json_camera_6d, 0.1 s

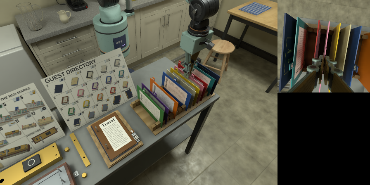R 267 -105 899, 4 67 74, -82 44 -36, 2. Base. Camera 1618, -4 -67 -74
{"arm": {"position": [0.267, -0.105, 0.899], "rotation": [0.568, 0.599, -0.565, -0.822, 0.444, -0.356], "gripper": 0.002}, "base": [0.000, 0.000, 0.000]}

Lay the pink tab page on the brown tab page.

{"arm": {"position": [0.266, -0.119, 0.884], "rotation": [0.567, 0.599, -0.565, -0.823, 0.444, -0.355], "gripper": 0.000}, "base": [0.000, 0.000, 0.000]}
